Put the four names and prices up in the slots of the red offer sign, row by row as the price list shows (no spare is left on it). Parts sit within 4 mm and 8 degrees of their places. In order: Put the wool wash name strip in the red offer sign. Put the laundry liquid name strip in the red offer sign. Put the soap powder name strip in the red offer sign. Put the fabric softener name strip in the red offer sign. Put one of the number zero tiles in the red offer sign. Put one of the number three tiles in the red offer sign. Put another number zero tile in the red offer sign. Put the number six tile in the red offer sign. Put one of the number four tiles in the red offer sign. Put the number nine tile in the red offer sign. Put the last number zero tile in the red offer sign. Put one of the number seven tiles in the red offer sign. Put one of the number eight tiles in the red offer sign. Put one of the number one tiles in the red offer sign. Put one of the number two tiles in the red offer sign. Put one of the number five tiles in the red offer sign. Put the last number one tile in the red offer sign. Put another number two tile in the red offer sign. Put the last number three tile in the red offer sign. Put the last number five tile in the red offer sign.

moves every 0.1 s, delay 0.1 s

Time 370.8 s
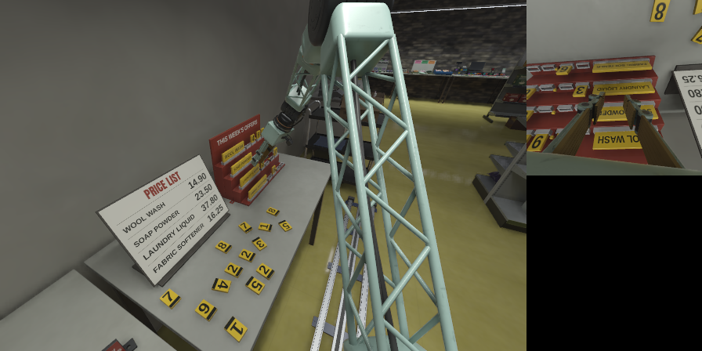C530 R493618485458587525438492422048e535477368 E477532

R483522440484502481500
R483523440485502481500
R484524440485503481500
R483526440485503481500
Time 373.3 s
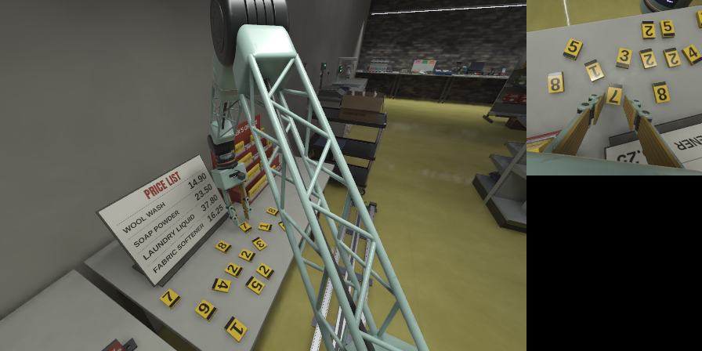C530 R476654420521595477426500433048e493487367 E477532

R500509500
R500505500
hold
hold
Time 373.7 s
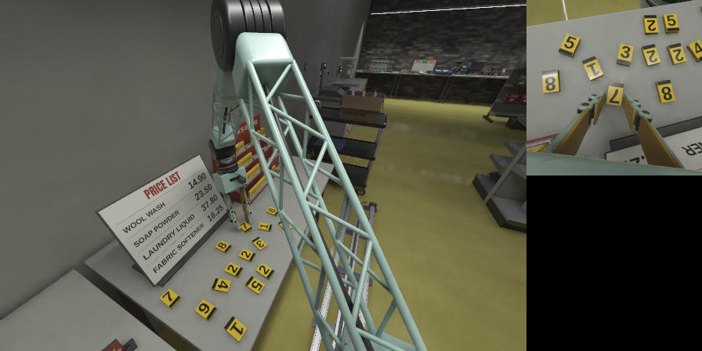C530 R476658420521595477426500433048e492489369 E477532

hold
R500500500500500500489
hold
hold
hold
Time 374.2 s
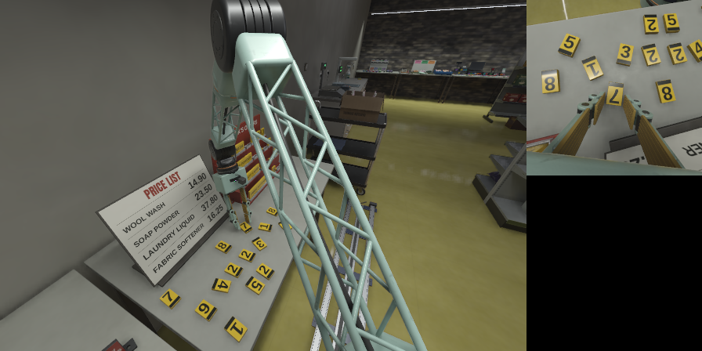C530 R476658420521595477426500433048e492489369 E477532

hold
R500500500500500500497
hold
R500500500500500500496
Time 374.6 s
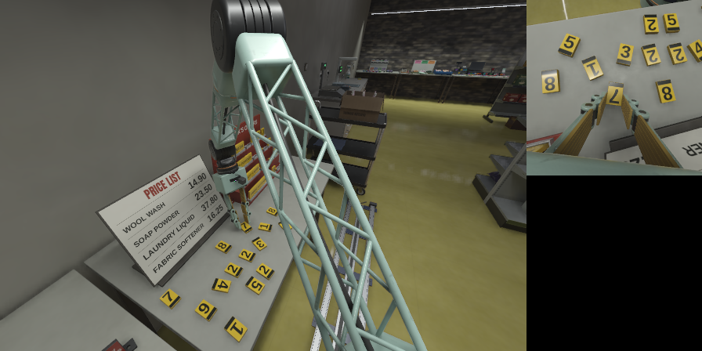C530 R476658420521595477426500433038e492489369 E477532

R500500500500500500508
hold
hold
hold
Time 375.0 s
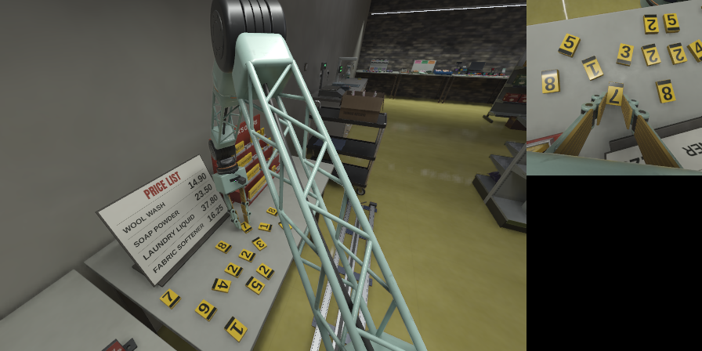C530 R476658420521595477426500433037e492489369 E477532

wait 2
R500497500
R501494500
R504488503501499501500
R509483507503499503500
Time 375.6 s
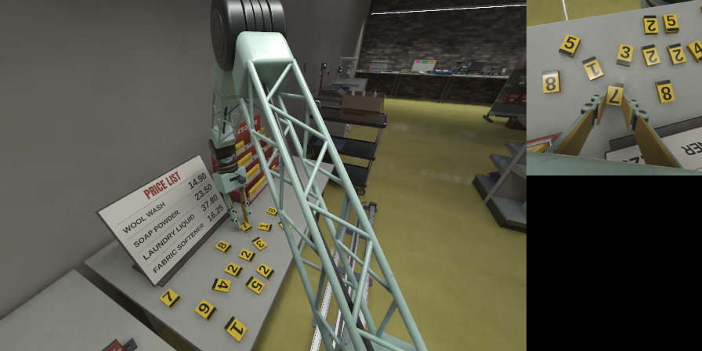C530 R476657420521595477426500433038e492488368 E477532

R517478513505499507500
R524476520507498510500
R531475530510497514500
R536477537512497516500
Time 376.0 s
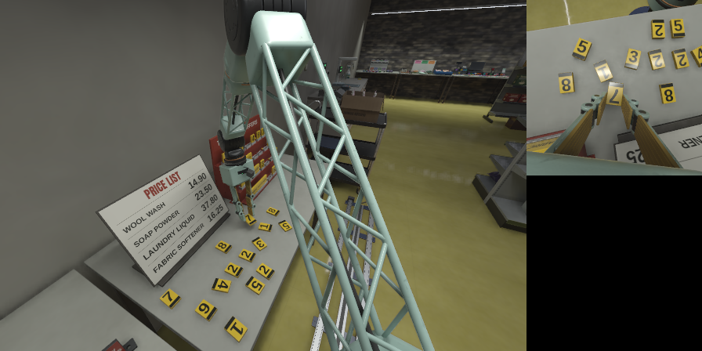C530 R483649425513598484427498431038e501480364 E477532

R537479542514497518500
R534481543514497518500
R530482543514497516500
R526485542513497515500
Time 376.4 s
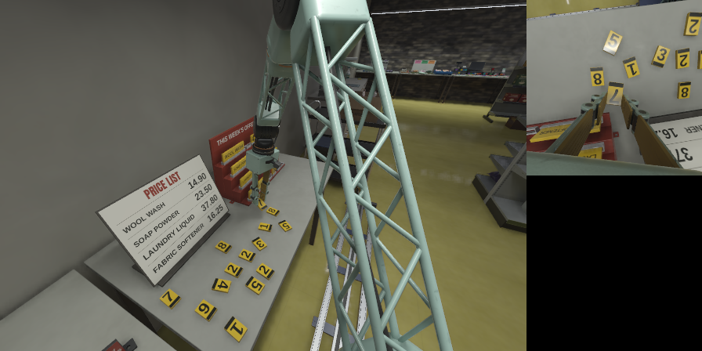C530 R497640441489599501432493427038e522472360 E477532

R522486542513497515500
R520487543513497516500
R517488544513497516500
R515489547514497516500
